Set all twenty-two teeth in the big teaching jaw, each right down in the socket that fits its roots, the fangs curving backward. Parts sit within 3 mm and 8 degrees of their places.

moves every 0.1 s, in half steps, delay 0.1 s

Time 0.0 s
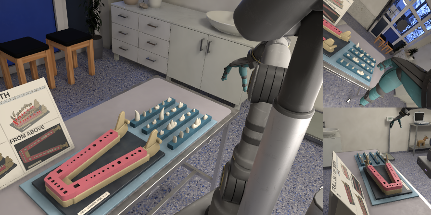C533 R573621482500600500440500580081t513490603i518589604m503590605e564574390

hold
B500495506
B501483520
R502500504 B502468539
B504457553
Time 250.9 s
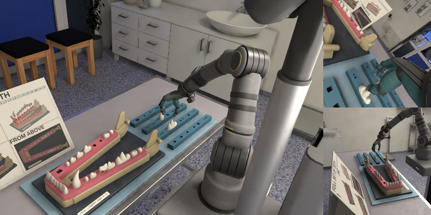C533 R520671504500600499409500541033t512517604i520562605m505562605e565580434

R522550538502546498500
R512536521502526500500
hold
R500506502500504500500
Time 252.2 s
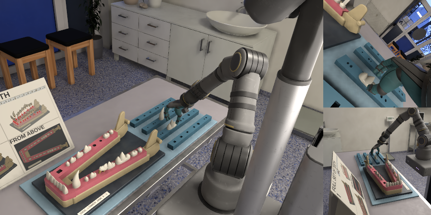C533 R524685510500600500423500564033t512517604i520562605m505562605e567585442

R500524500t500506500i500495500m500495500
R500516500i500495500m500495500
Rt500505500i500494500m500495500
Rt500504500i500494500m500495500
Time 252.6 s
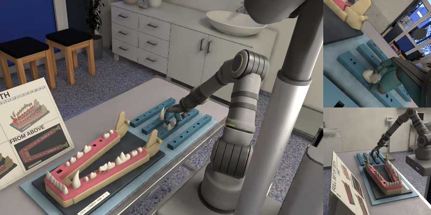C533 R524689510500600500423500564024t512521604i520558605m505558605e569588445

Rt500504500i500494500m500495500
Rt501500500i500498500m500499500
Rt501504499i499497499m500498499
Rt501509497i499495498m500496498
hold
Rt500510497i499494498m500495498
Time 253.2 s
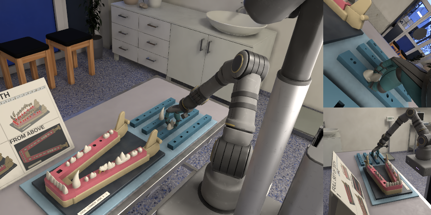C533 R524690510500600500423500564018t513524604i520554606m506554605e569588445

Rt500509498
hold
R500490500t501509498
R500470500
R492444497
R481416490
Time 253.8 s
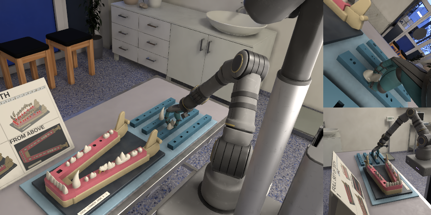C533 R524689510500600500423500564017t512524604i520554605m506554605e569587444

R451404475500498500500
R417406457500496500500
R384418439500494502500
R367432426500494500500
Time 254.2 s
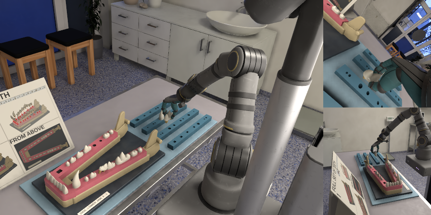C533 R517674507500600500423500563017t512524604i520553605m506554605e562580434

R360446419500494500500
R358456415500492500500
R357464411500492502500
R357472408498492502500
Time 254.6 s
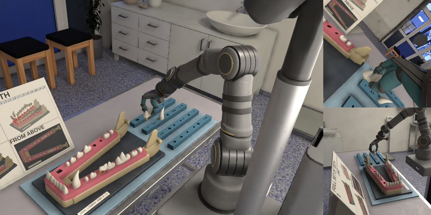C533 R495664494501600501420500560017t512524604i520553605m506554605e553576424

R356480404498494502500
R358492401498494500500
R364508401500494500500
R372530404500494502500
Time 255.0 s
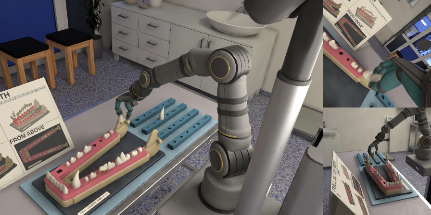C533 R472661479500600500418500557017t512524604i520553605m506554605e547576421

R396546419500494502500
R429558444
R462550468
R485532488
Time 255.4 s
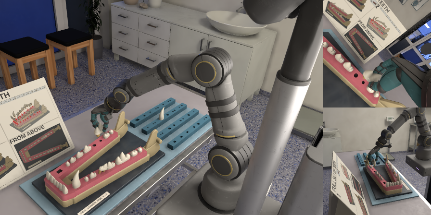C533 R453667465500600500416500554017t512524604i520553605m506554605e536579421

R496514496
hold
hold
hold
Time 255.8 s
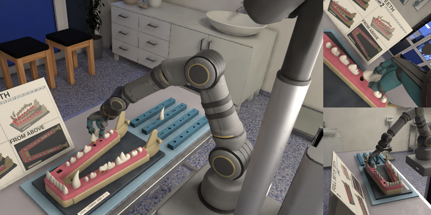C533 R451671463500600500416500554017t512524604i520553605m506554605e533580422

hold
R500504502
R500508504
R500512504
R500514504
R500514502
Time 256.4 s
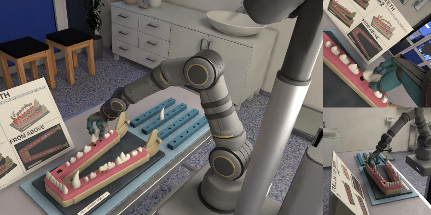C533 R451672463500600500416500554017t512524604i520553605m506554605e532581422

R500514500
R500514500
R500514500
R500514502
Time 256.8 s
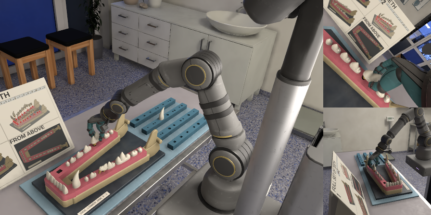C533 R451675463500600500416500554017t512524604i520553605m506554605e530582422

R500514502
R500514502
R500514502
R500512502
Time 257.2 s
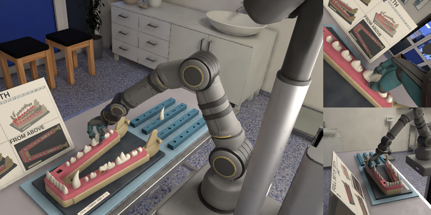C533 R451677463500600500416500554017t512524604i520553605m506554605e529582423

hold
hold
hold
R500498500t500509498i500496499
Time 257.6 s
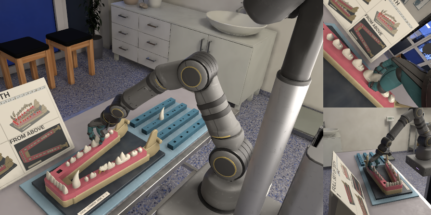C533 R451679463500600500416500554017t513524604i520553605m506554605e528583423

Rt500504499i500498499m500498499
R500496502t500499500i500501500m500501500
R500496502
R500496502t500498500i500502500m500502500
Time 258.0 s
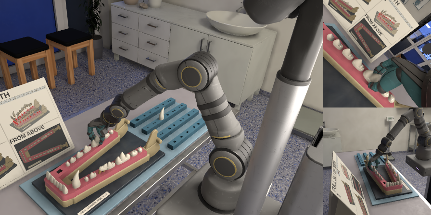C533 R451679463500600500416500554020t512522604i520554605m506554605e528583423

R500492500t500498500i500502500m500502500
R500478500t500496500i500504500m500504500
R504458504t500495500i500506500m500506500
R516434516500502500500
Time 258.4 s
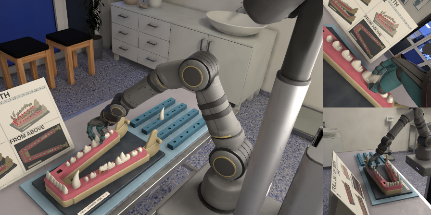C533 R451677463500600500416500554025t512520604i520557605m506558605e529582422

R534420534t500499500i500502500m500502500
R562420563500504500500i500501500
R589430589500504500500
R607448607498506500500
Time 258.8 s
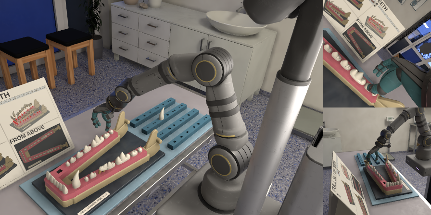C533 R457664470500600501417499555031t512517604i520561605m506561605e537579422

R616464616498506500500
R618478619500506498500
R620488619500506498500
R620498621500508500500
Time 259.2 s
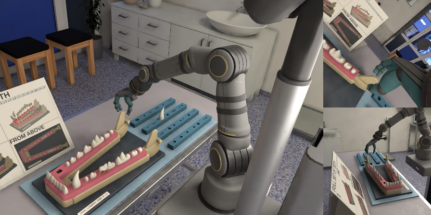C533 R476658488500600500419500558031t512518604i520561605m506561605e547577425

R620506619500508500500
R620518619500508500500
R618532616
R611550608500506500500
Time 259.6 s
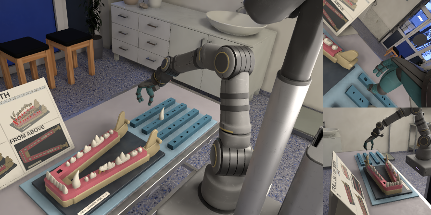C533 R496660508500600500421500562031t512518604i520561605m506561605e553579432

R597564596500506500500e543546574
R570570571
R543566543
R518544520502502500500
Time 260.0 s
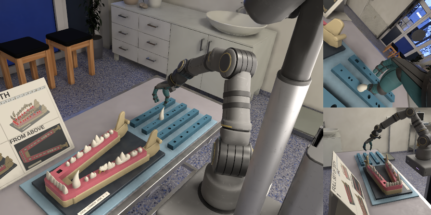C533 R511670523499600499423500564031t512518604i520561605m506561605e560586444

hold
hold
R500502500
hold
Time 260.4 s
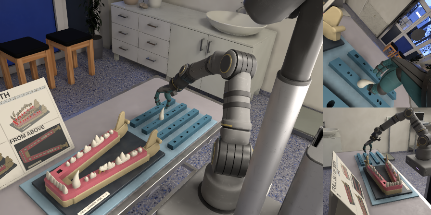C533 R513674524500600500423500564031t512518604i520561605m506561605e561589447

hold
R498522500
R498546500500498498500
R498562500
R498564500
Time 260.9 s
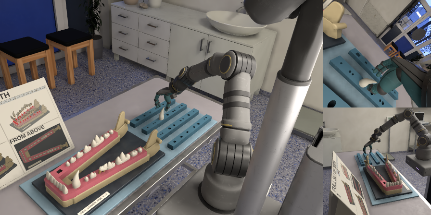C533 R512678524500600500423500564031t512518604i520561605m506561605e562590448

R498556500
R500548498t500503500i500497500m500497500
R500534500t500505500i500495500m500495500
R500520500t500505500i500495500m500495500
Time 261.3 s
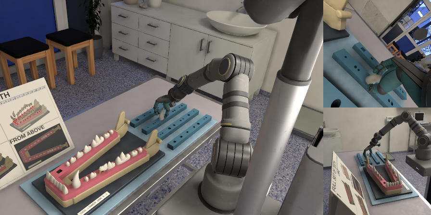C533 R512688524501600500423501564028t512519604i520560605m506559605e562594453

Rt500505500i500495500m500495500
Rt500504500i500495500m500495500
Rt500504500i500495500m500495500
Rt500504500i500495500m500495500
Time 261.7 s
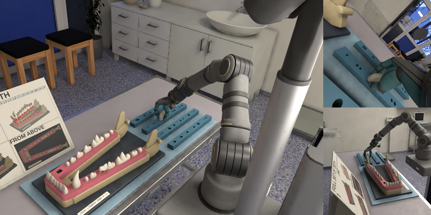C533 R512689524501600500423500564017t512524605i520554605m506554605e563595454

Rt500502499i500499499m500499499
Rt501506498i499497499m499497498
Rt501509497i499496498m499496497
hold
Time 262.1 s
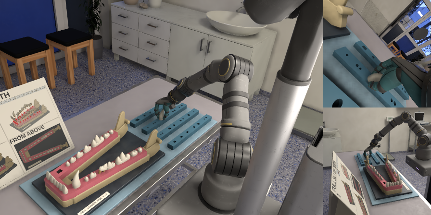C533 R512689524501600500423500564015t513525604i520553605m505553605e563595454

Rm500496499
hold
R500488500
R500470500
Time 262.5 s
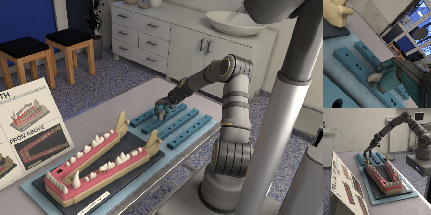C533 R512689524500600500423500564015t513525604i520553605m505552605e563595454

R495440494
R488412485
R467396461
R440398430500498500500
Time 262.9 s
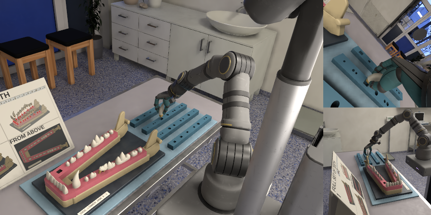C533 R511679523500600500423500564015t513525604i520553605m505552605e562591450

R415414403500496500500
R400432384500496500500
R394448377500496500500
R391460371500496500500
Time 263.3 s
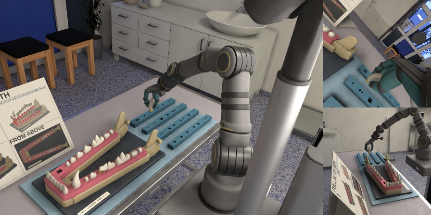C533 R498665507500600501422500562015t513525604i520553605m505552605e556581436

R389468370498496500500
R389474370498494500500
R387480370
R387486370500494502500
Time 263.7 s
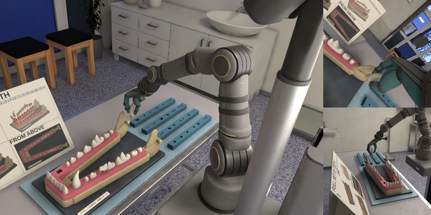C533 R479660486501600500420500560015t513525604i520553605m505552605e550576423

R387492370
R386494368500496502500
R384498368498496502500
R386504368498496500500
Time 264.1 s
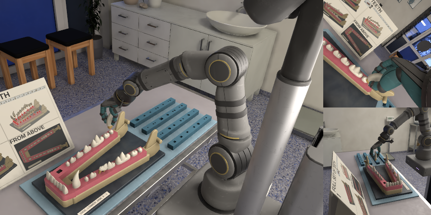C533 R461659464500600501419500558015t513525604i520553605m505552605e545576417

R387510370498496502500
R387518370500496502500
R389526374500496502500
R396538379500496502500
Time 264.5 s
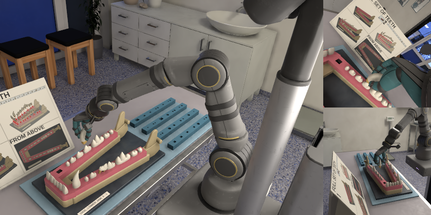C533 R442661443500600500417500556015t513525604i520553605m505552605e535578416

R414546397
R437554427
R463546458500498500500
R484530482
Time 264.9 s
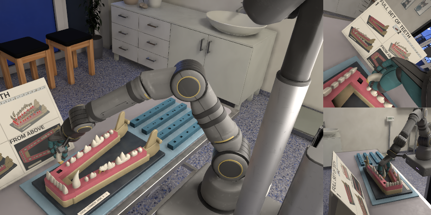C533 R428668426500600501416500555015t513525604i520553605m505552605e522584412

Rt499508498
hold
hold
hold
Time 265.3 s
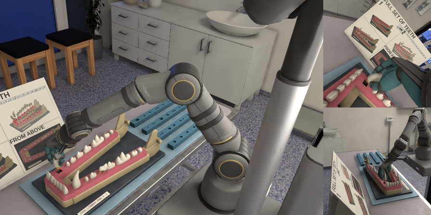C533 R426671425500600501416500554015t512525604i520553605m505552605e519586412

hold
hold
R502498504
hold
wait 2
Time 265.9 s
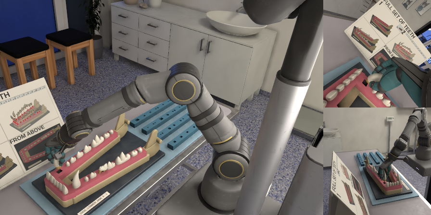C533 R426671425500600501416500554015t512525604i520553605m505552605e519586412

hold
R502502502t501508498m500495498
R502506500498500500500
R502510500
R502512502
R502514502
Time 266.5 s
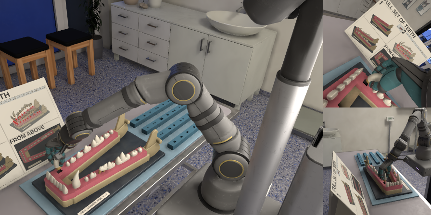C533 R427672425500600500416500554015t512525604i520553605m506552605e518587412

R500514502
R500514502
R500512502
R500514502
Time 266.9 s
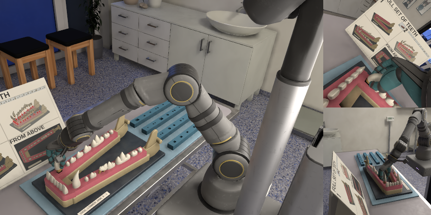C533 R427674425500600500416500554015t512525604i520553605m506552605e518587412

R500514500
R500514500e494504505
R502514502
R502510502
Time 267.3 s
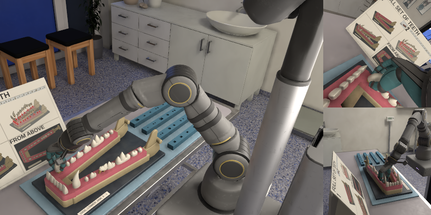C533 R427677425500600500416500554015t512525604i520553605m506552605e517588411

hold
hold
hold
R500498502t501505499i499497500m500497499
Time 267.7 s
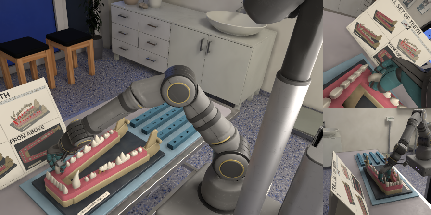C533 R427678425500600500416500554015t512525604i520553605m506552605e516588412

Rt500501500i500499500m500499500
R500496502t500499500i500501500m500501500
Rt500499500i500502500m500502500
R500496502t500498500i500503500m500502500
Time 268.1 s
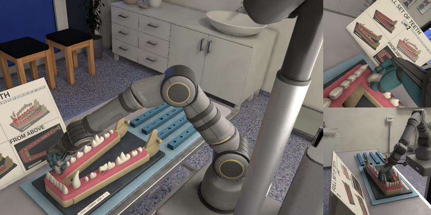C533 R427678425500600500416500554017t512524604i520553605m506553606e516588412

R500492502t500498500i500503500m500503500
R502478502t500495500i500506500m500507500
R502460502
R504434502500498500500t501496500
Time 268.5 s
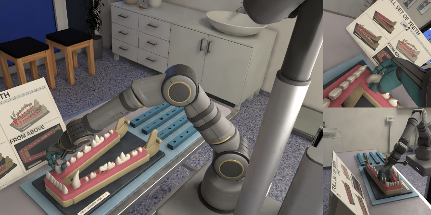C533 R427676425500600500416500554025t512520604i520558605m506558605e517588412

R510416499500496500500t501499500i500501500m500501500
R527398493500490500500t501494500i500506500m500505500
R549392486500484500500t500492500i500508500m500507500
R570394482500478500500
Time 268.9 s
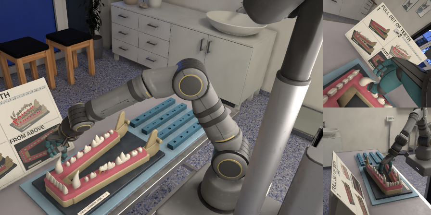C533 R429662424500600500414500552034t513516604i520563605m506563606e523584413

R586402478500476500500
R598414479500476500500i500501500
R606424478500476498500
R612436479500478498500
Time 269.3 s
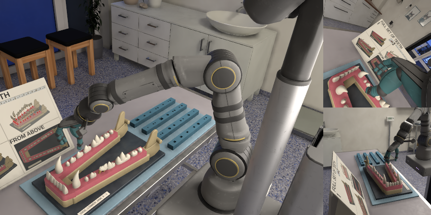C533 R443646421499600500408499540045t512511604i520568605m506568606e540575410

R610448479500478498500
R595470483500482498500
R573490488500488498500
R543502493
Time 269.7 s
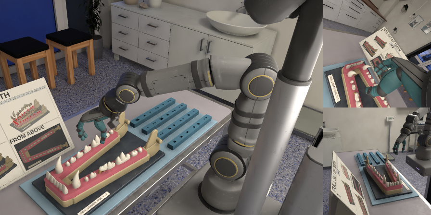C533 R460639417499600501404499529045t512510604i520568605m506568606e560573400

hold
hold
hold
hold
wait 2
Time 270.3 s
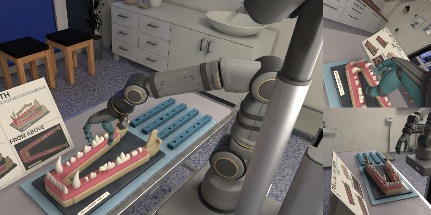C533 R464639416500600501404500527045t512510604i520568605m506568606e565574398

R503508510494504503500t500506500i500494500m500494500
R504518516490512503500i500490500
R507532525485520506500i500495500
R508540533481528506500t500504500i500494500m500494500
R508548537477532509500t500504500
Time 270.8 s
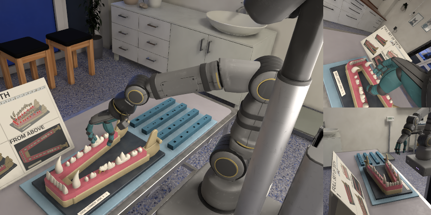C533 R464641418498600496405499532034t512515604i520561605m506562606e565573398

R508550539477536511500t500504500
R508552539477536513500t500501500
R511552541477536513500t500505499i500497499m499497499
R510552539477534515500t500502500i500500499m499500500
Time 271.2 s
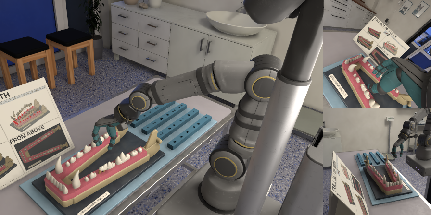C533 R465650423491598484413500550026t513519605i520558605m506558606e563573399

R510554539479534514500i500501500
R508560533481534514500m500501500
R503566526483530514500
R497564512489520509500
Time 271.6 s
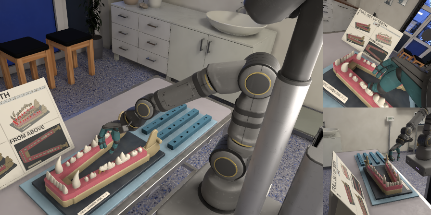C533 R467658429479595475425500566024t513521604i520558605m505558605e560573402

R492556503
R494538499500504502500
R496520498
hold
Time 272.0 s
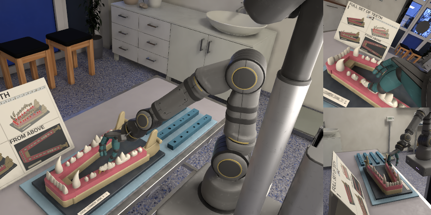C533 R465668430473593473431501572024t513521605i520558605m505558605e553573407

hold
hold
hold
hold
R496512498498500502500
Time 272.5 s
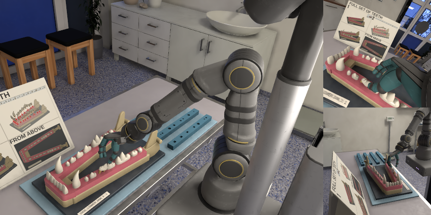C533 R465669430472592474431500573024t513521605i520558605m505558605e553573407

R493524495496500504500
R491534491494500505500
R489536489e457506497
R491532491t500505500i500496500m500496500e459506493
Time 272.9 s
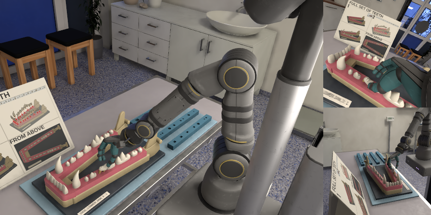C533 R464673429471592473432500573024t513521605i520558605m505558605e549573408

R491524493i500495500m500495500e469506489
Rt500505500i500495500e481504492
R498506500t500505500i500495500m500495500
Rt500504500i500495500m500495500
